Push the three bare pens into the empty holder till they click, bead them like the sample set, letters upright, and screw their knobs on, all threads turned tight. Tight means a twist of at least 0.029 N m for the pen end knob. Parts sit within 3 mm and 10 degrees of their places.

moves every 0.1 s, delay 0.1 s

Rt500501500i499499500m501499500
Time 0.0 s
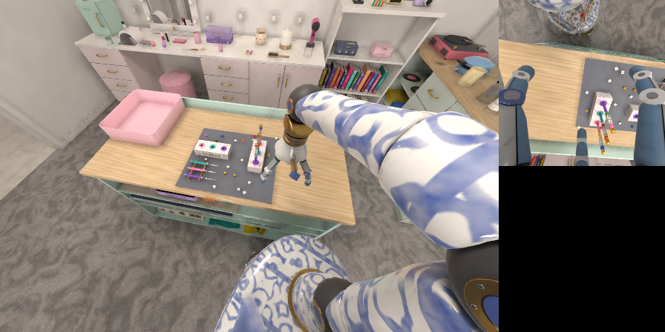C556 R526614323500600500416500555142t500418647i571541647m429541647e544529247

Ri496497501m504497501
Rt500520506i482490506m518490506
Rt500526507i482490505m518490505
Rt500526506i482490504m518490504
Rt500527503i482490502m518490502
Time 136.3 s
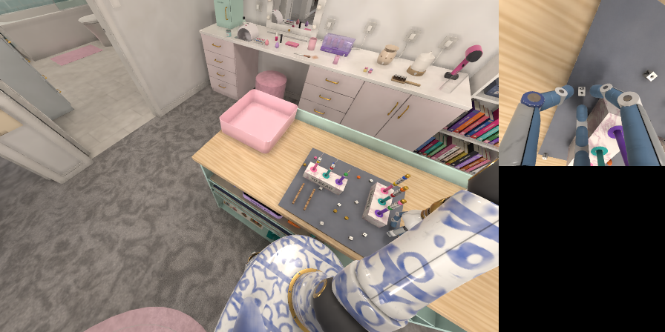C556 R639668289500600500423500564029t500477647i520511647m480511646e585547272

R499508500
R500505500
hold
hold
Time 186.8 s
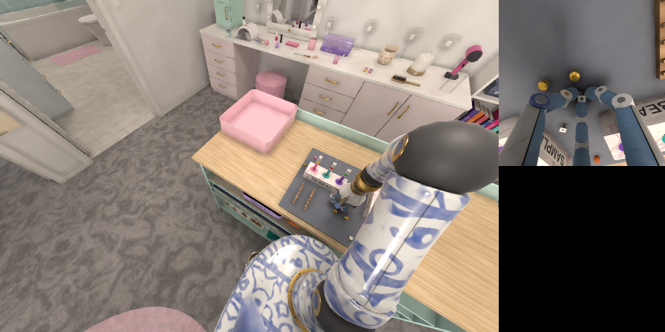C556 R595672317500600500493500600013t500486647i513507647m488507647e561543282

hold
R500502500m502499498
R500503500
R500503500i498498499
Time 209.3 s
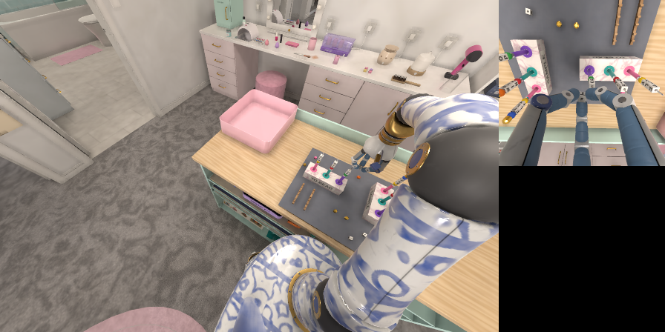C556 R600626337502600501454500589010t500487647i512507646m490506646e556537272

R496501505500496500500
R499502502
R500501500
hold
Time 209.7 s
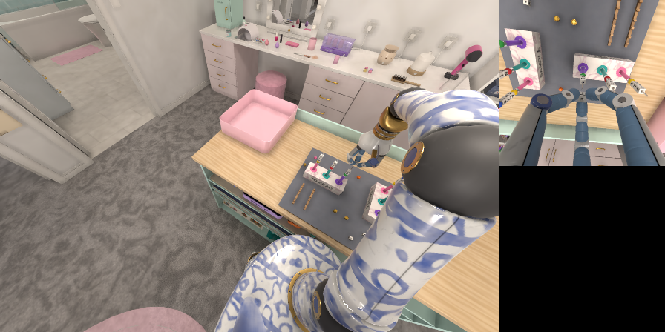C556 R598626340502600501447500585010t500487647i512507646m490506646e555537274

Rt500505497i494495497m506498497
hold
hold
R500502500
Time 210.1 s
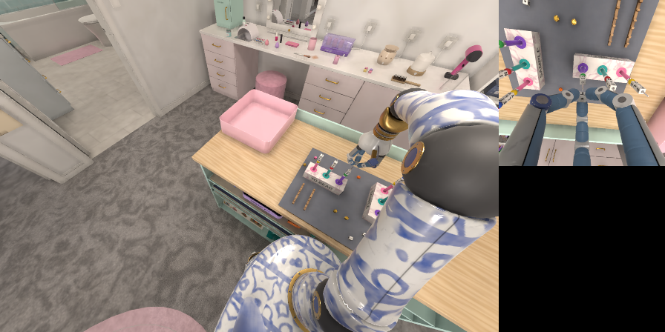C556 R598626340502600501447500585010t500488646i513507646m490506646e555537273

R500504500
R500505500
R500506499
R500507499500499500500
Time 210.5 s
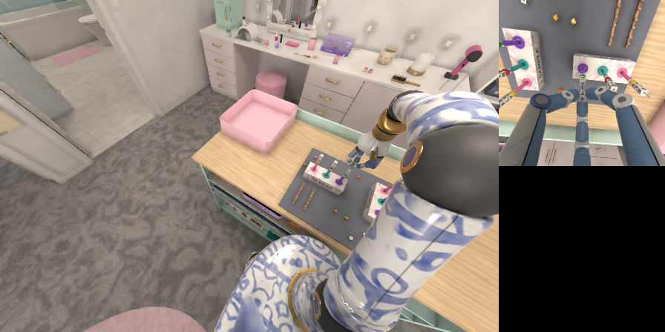C556 R598628340502600501447500585010t500488646i513507646m490506646e555537274

R500507500
R500508500
R500509500
R500512500i493496497m505498498
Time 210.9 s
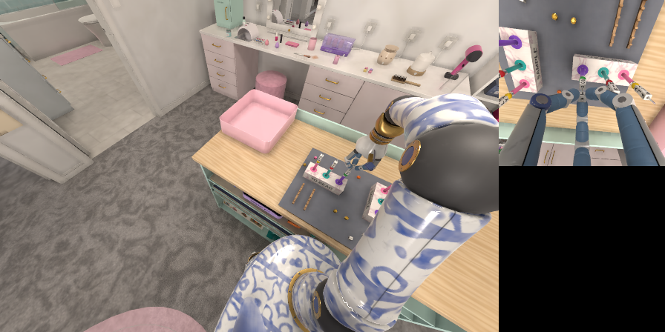C556 R598631340502600501447500584010t500488646i513507646m490506646e556538275

R500513500
R500512500
R500508500
R500504500
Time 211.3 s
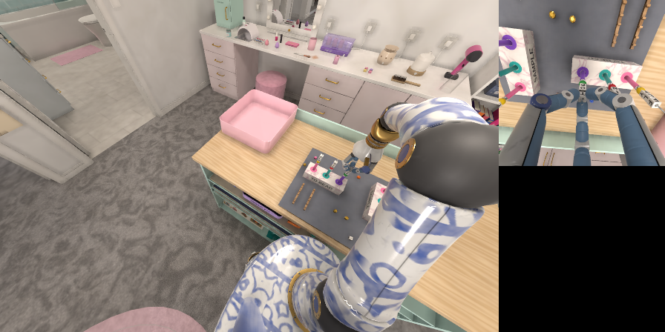C556 R598635340502600501447500585010t500488646i513507646m490507646e556539277

hold
hold
Rt500504498i494497497m504498498
Rt500501499i498499499m501499499
Rt500499500i501500500m499500500
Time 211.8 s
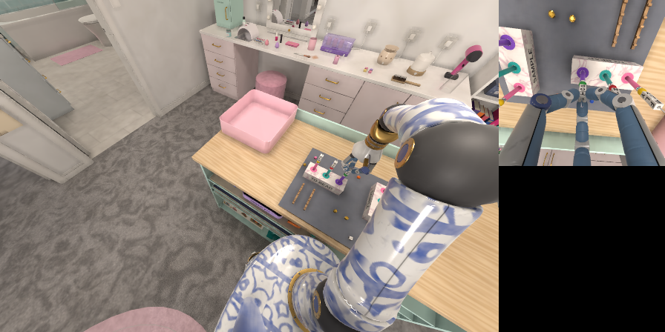C556 R598637340502600501447500585010t500488646i513508646m490507646e556539277

Rt500499500i501500500m499501500
Rt500498500i502501500m499501500
Rt500497500i502501500m498502500
Rt500494500i505503500m494504500
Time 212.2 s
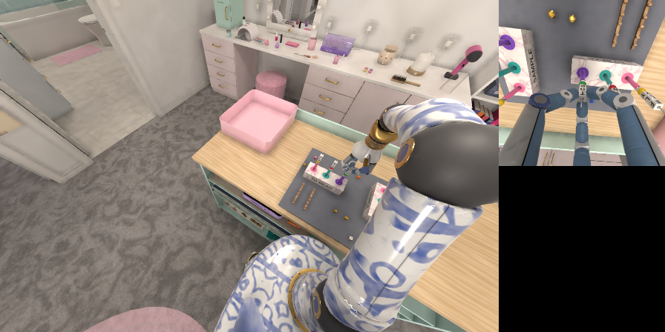C556 R598637340502600501447500585014t500485646i514508646m488507646e556539277

Rt500493500i505503500m493504500
hold
Ri502501500
hold
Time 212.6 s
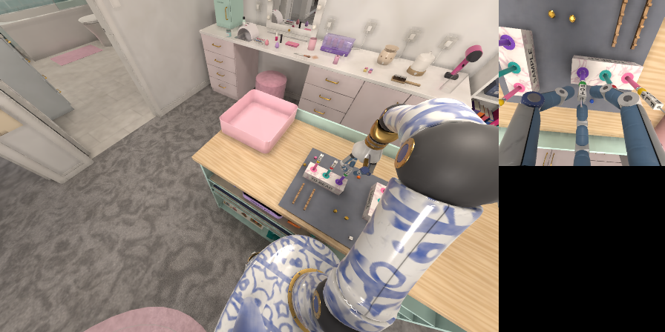C556 R598637340502600501447500585027t500479646i519511646m482511646e556539277

R500496500
R500491500
R501487503500501500500
R502485509
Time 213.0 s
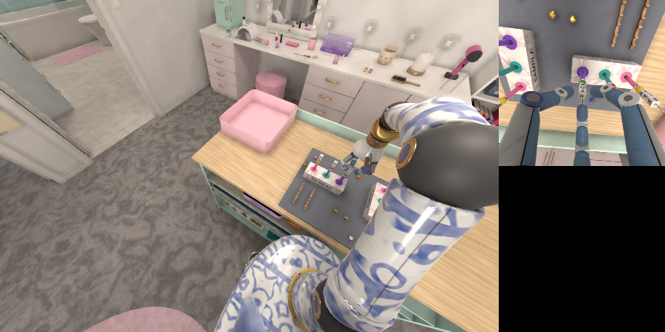C556 R598634340502600501447500585029t500478646i519511646m481511646e556539276

R504488518500502500500
R506493526500503500500
R509502535500504500500
R510509541500505501500
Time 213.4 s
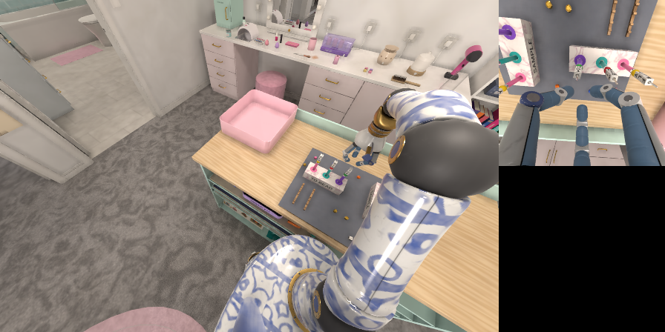C556 R599630347502600501449500586029t500478646i519511646m481511646e557541280

R510515543500506501500e509533538
R510520541501506500500
R507526534501506500500
R506532524501506500500
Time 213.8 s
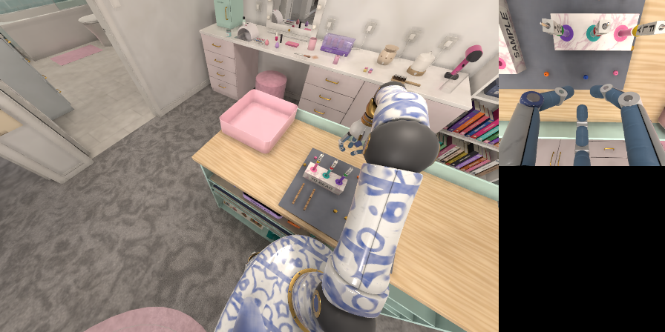C556 R604637366501600500457500590029t500478646i519511646m481511646e561555296

R504539516501506500500
R502543508501506500500
R501540503500505501500
R500533500500504501500
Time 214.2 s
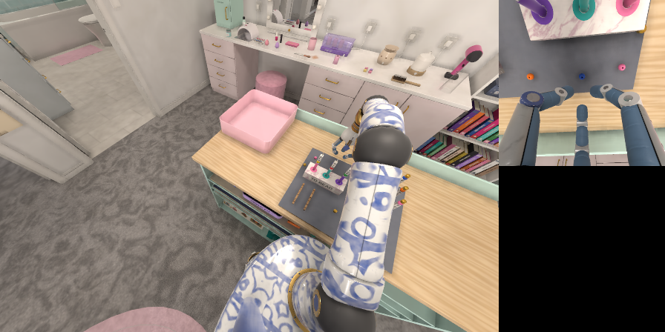C556 R605654371500600500465500594029t500478646i519511646m481511646e565566304

R500525499501503500500
R500516499
R500508500500501500500
hold
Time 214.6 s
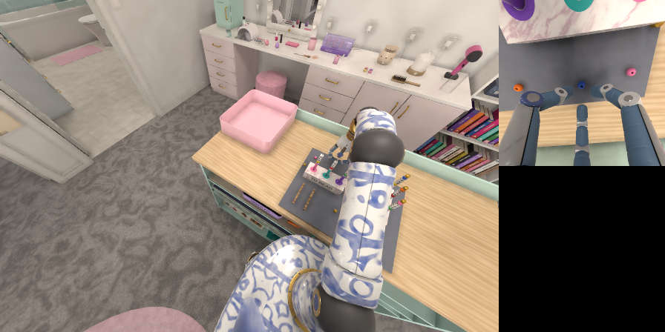C556 R605663371500600500468500595029t500478646i519511646m481511646e566570306

hold
hold
hold
R500503500
R500507500
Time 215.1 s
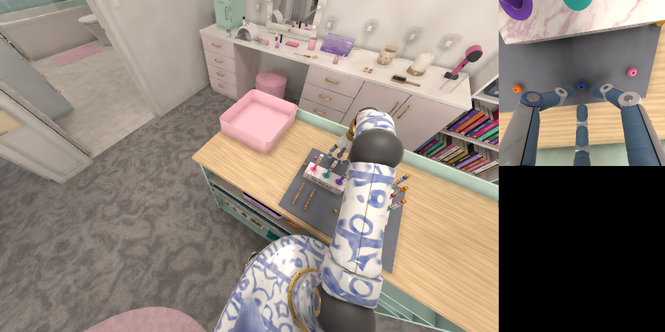C556 R605663371500600500469500595029t500478646i519511646m481511646e566570307

R500512500
R500515499
R500515499
R500512500
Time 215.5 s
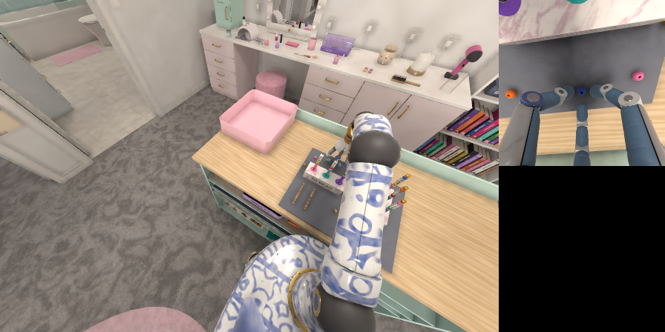C556 R605669371500600500469500595029t500478646i519511646m481511646e566572308

R500509500
R500505499
hold
R500500500
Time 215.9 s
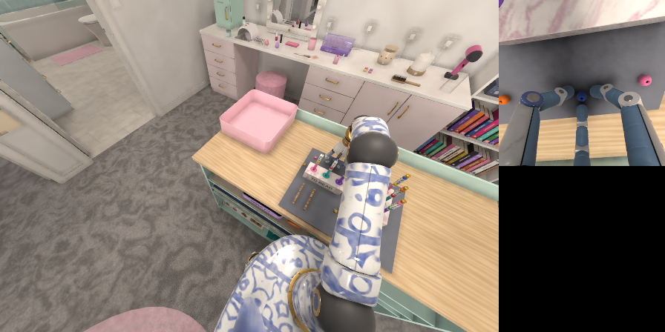C556 R605672371500600500469500595029t500478646i519511646m481511646e567574308

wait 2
Rt500501500i498499500m502498500
Rt500504500i496498500m504497500
hold
Rt500504500i496498500m504498500
Rt500504500i496498500m504498500
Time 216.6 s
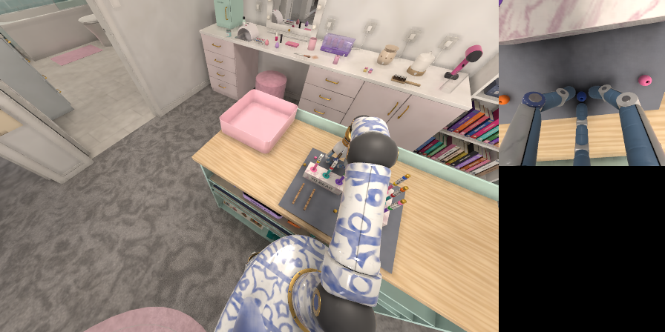C556 R605672371500600500469500595022t500481646i517510646m484509647e567574308

Ri496498500m504498500
Rt500504501i496497500m504497500
Rt500504501i496497500m504497500
Rt500500501i500499500m501500500
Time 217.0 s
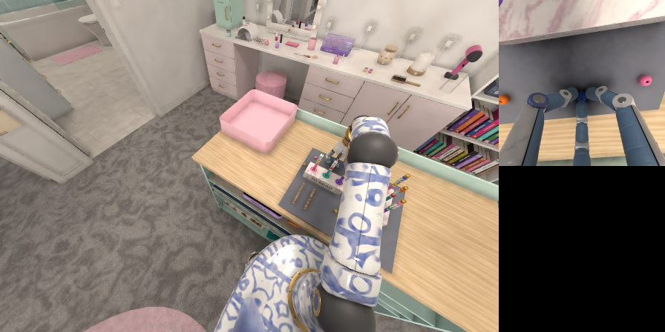C556 R605672371500600500469500595014t500485646i513508646m487507647e567574308

Rt500500499i499499499m501499499
hold
R500502500i499500499
R500503500
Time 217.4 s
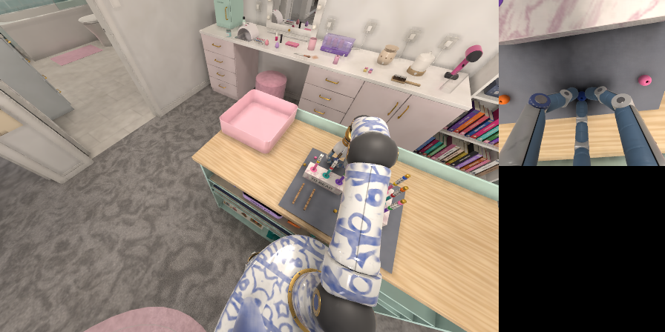C556 R605672371500600500469500595013t500485647i513507647m488507647e567574308

Rm501500499
hold
hold
R500498500t500504498i495498498m505497498
R500493500i494497497m506497497
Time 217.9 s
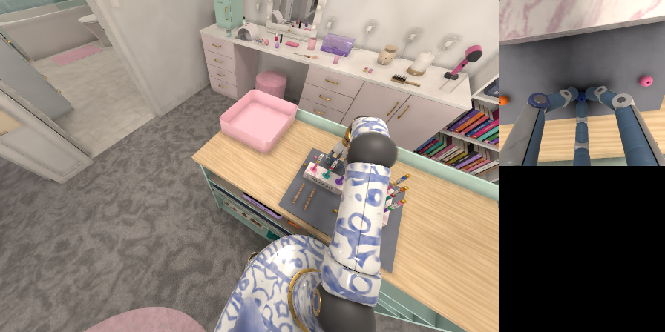C556 R605672371500600500469500595013t500485646i513507646m488507646e567574309

R500484500500499500500t500504498
R500475499
R500465499500498500500i495497498e494485493
R499457499500498500500
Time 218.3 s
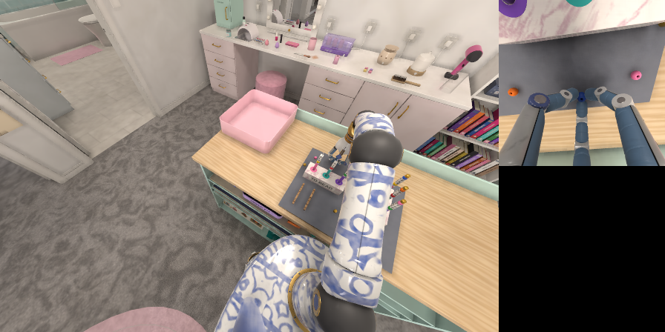C556 R605665371500600500468500595011t500486646i512507646m489506646e566571307

R494454498500498500500m505497498
R489455495500497500500
R481459491500497500500
R473465488499497500500
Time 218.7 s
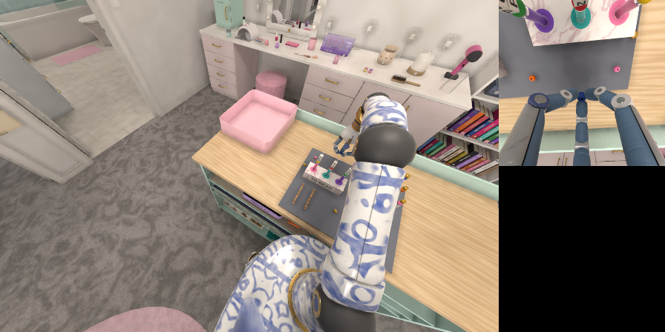C556 R602646370500600501464499593011t500486646i512507646m489506646e563563302

R466469485499497500500
R461472482499497501500
R460474482500497501500
R462476483
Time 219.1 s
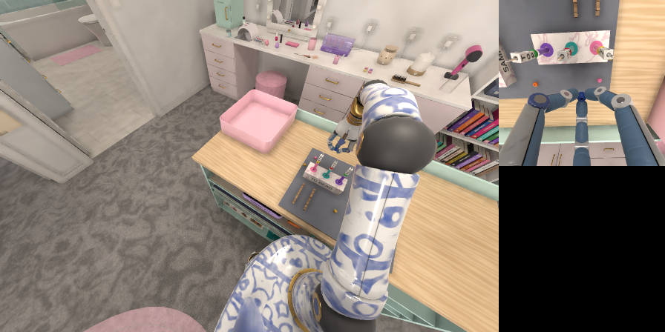C556 R587633363500600500460500592011t500486646i512507646m489506646e555551293

R467481485499498500500
R474486488499498500500
R483493493
R490498496
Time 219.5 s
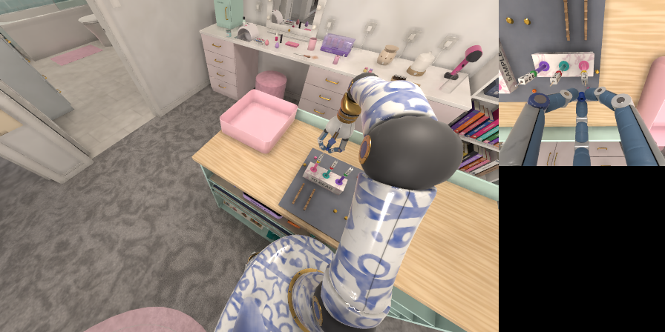C556 R574626357500600501457500591011t500486646i512507646m489506646e548542283

hold
R499501499
hold
hold
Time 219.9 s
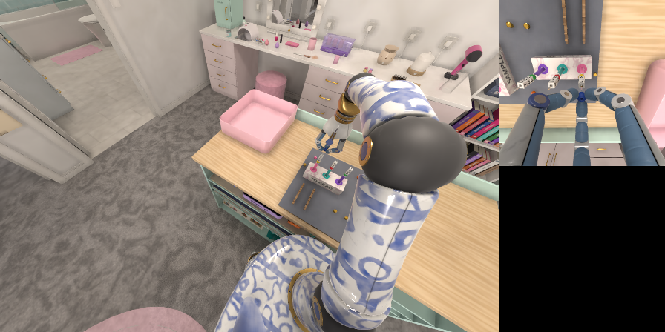C556 R573626356500600500458500591011t500486646i512507646m489506646e547541282

hold
R500502500
R500504500
R501507500
R501508500
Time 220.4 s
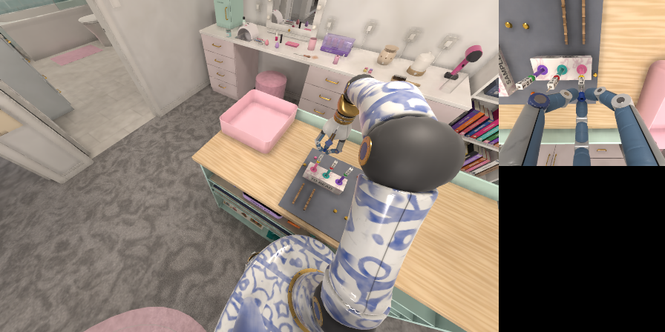C556 R573627356500600500458500591011t500486646i512507646m489506646e547542282

R501508500
R500507500
R500508500
R500509500
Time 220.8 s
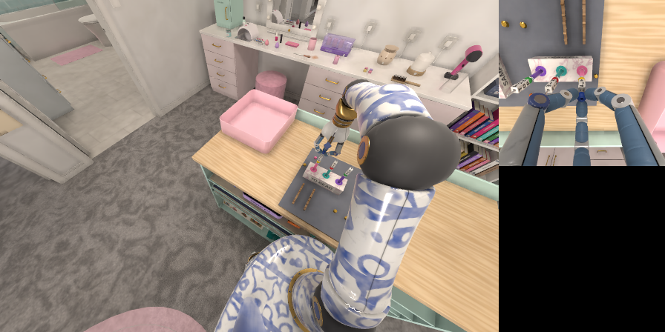C556 R573631357500600500458500591011t500486646i512507646m489506646e548542283

R500508500
R500506500
R500504500
hold
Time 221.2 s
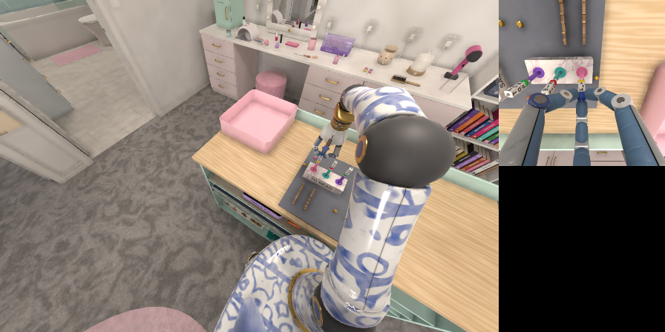C556 R573634357500600500458500591011t500486646i512507646m489506646e548543284

hold
Rt500503499i496498498m504497498
Rt500501499i499499499m501499499
Rt500499500i501500500m499500500
Rt500499500i501501500m499501500
Rt500498500i502501500m498501500
Rt500497500i502502500m498502500
Rt500494500i505503500m494504500
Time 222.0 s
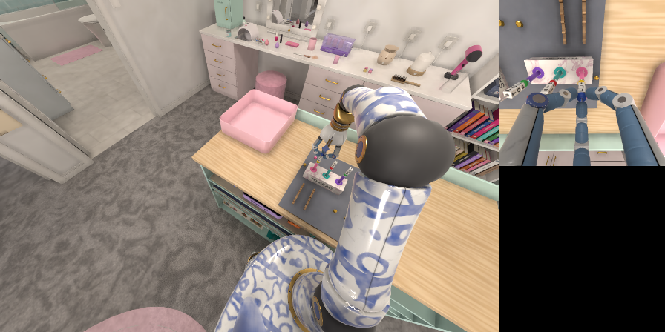C556 R573634357500600500458500591015t500484646i514508646m487507646e548543284

Ri505503500
Rm495503500
hold
R501499500
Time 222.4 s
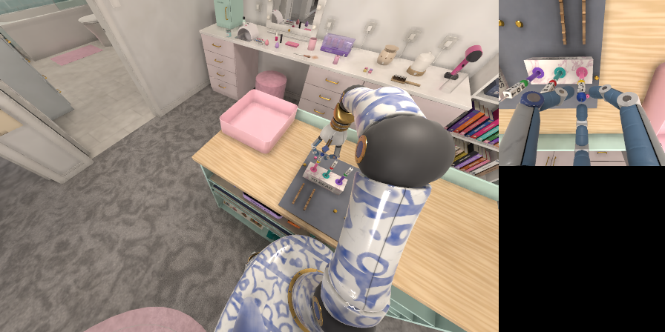C556 R573634357500600500458500591027t500478646i518511646m481511646e548543284

R501495500
R502491500i501500500
R508486499e500500498
R517484498500501500500e503500499
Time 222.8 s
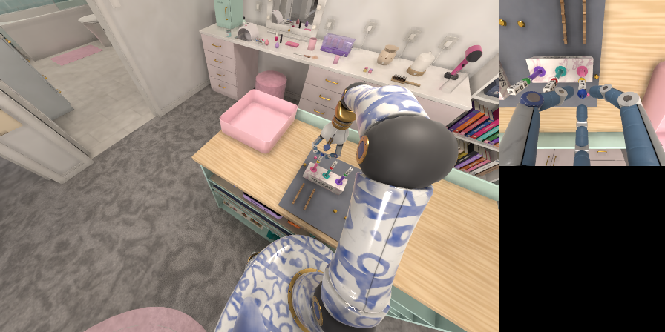C556 R573632357500600500458500591028t500478646i519511646m481511646e548543284

R527484497500502500500
R536485496500504500500
R543490496500504500500
R546496496500505500500
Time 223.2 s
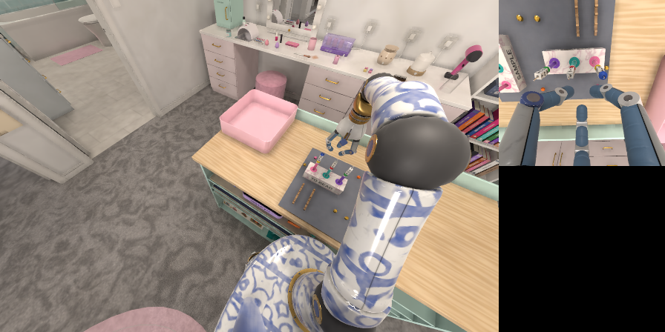C556 R586625355500600500461500592028t500478646i519511646m481511646e551543284

R545506496500505500500
R542516496500505500500
R538527496500505500500
R533535497500505499500
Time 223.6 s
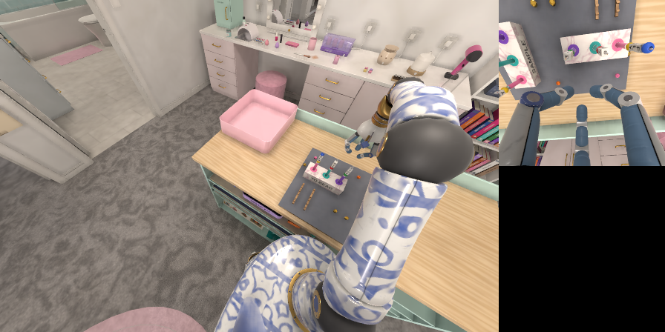C556 R604629354499600500468500595028t500478646i519511646m481511646e559547287

R531540497500505499500
R529542498500505499500
R529542497500505500500e516522516
R529541497501504500500
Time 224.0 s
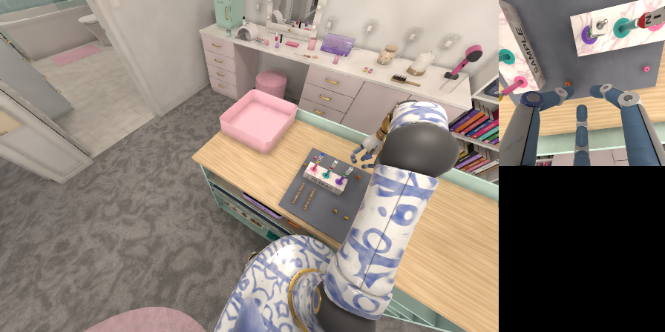C556 R617646353500600499475500597028t500478646i519511646m481511646e567554294

R526536498501504499500
R521530498500504499500
R515522498
R509514499
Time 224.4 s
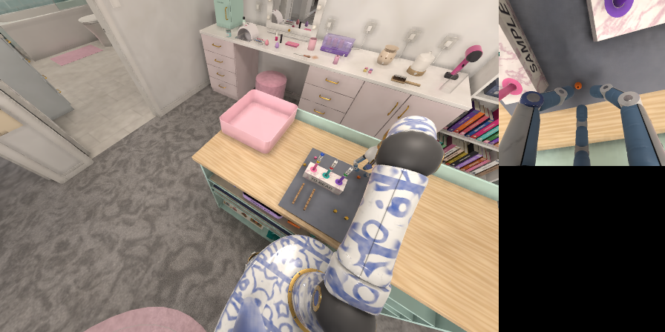C556 R627661352500600499481500598028t500478646i519511646m481511646e574564299

R505506499501501499500
R501502500
hold
hold
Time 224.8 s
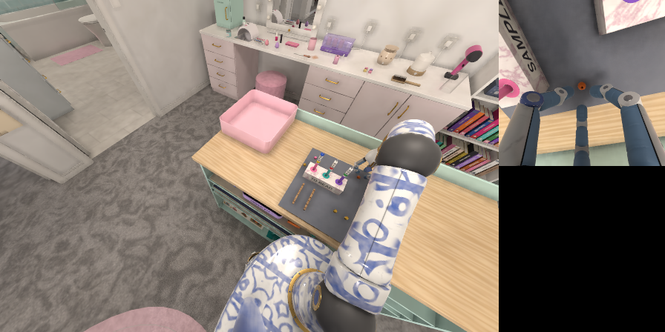C556 R629663352500600500482500598028t500478646i519511646m481511646e576566300

R500503500
R500506500
R500511500
R500515500
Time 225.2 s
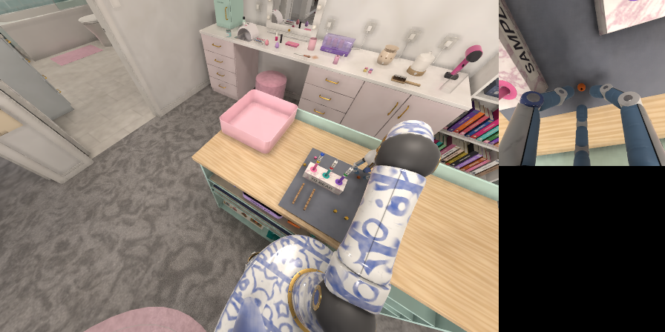C556 R629665352500600500482500598028t500478646i519511646m481511646e576567300

R500515500
R500512500
R500509500
R500505500
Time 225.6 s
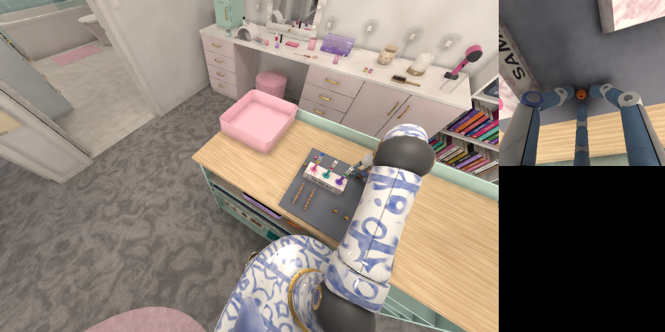C556 R629671352500600500482500598028t500478646i519511646m481511646e577570302

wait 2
Rt500501500i498499500m502499500
Rt500504500i496498500m504498500
hold
Ri496498500m504498500
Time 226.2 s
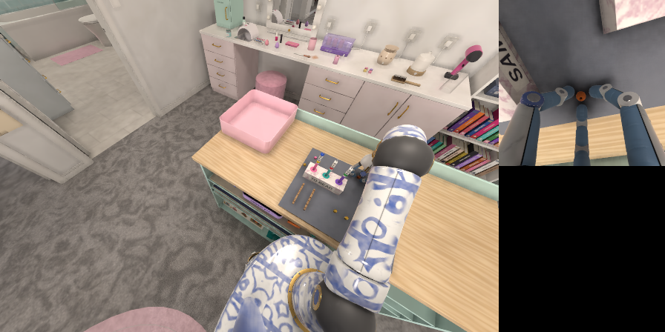C556 R629672352500600500482500598026t500479646i518510646m482511646e578570302

Rt500504500i496498500m504498500
Ri496498500m504498500
Rt500504500i496498500m504498500
Rt500504500i496498500m504497500
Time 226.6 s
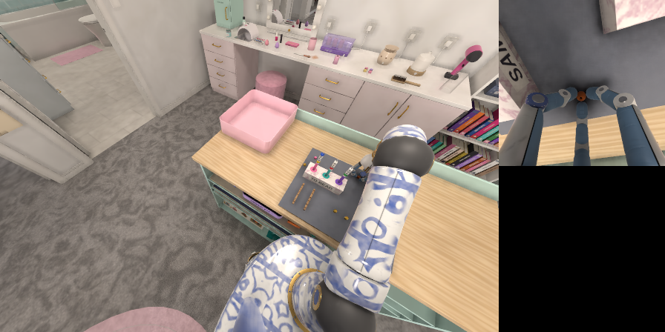C556 R629672352500600500482500598017t500483646i514508646m486508646e578570302

Ri496498500m504497500
Rt500499500i499499499m501499499
Rt500499500
R500502500
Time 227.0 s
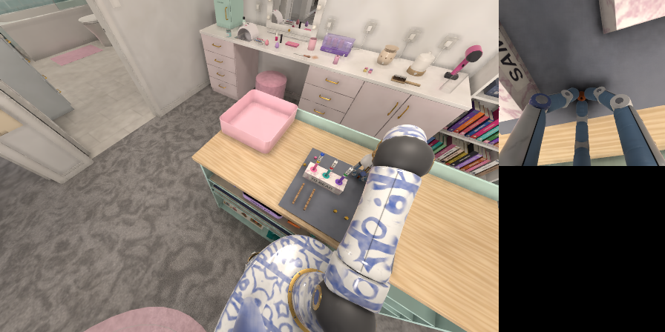C556 R629672352500600500482500598011t500486647i512507647m488507647e578570302

R500504499
Ri499500500
hold
hold
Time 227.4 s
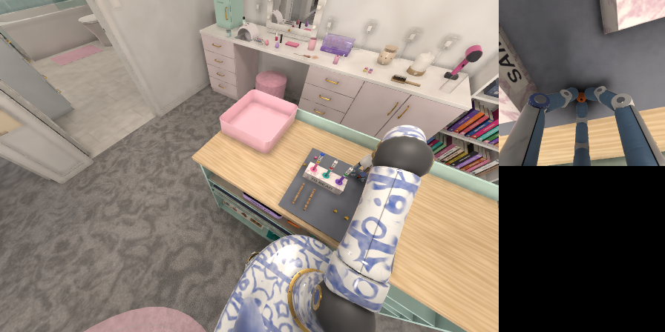C556 R629673352500600500482500598013t500485646i512507646m488507646e578570302

R500498500t500504498i495498498m505497498
R499494500i495497497m506497497
R494485500500499500500t500505498i494497497m506496497
R489477499500498500500
R482469498500496500500
